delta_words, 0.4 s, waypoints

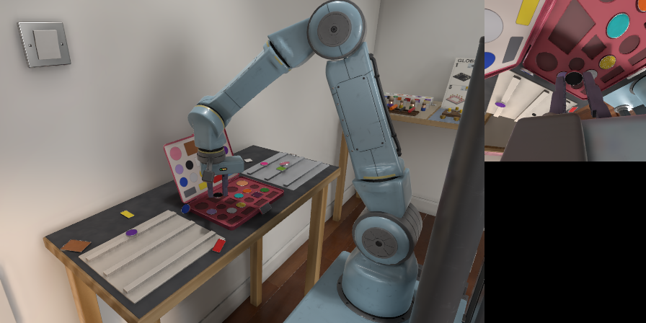R -79 387 737, -1 100 0, 97 1 23, 25. Camera 441, 0 38 92, 100 1 0

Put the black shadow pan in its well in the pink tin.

R right 5 down 8 away 2 cw 2 close 2
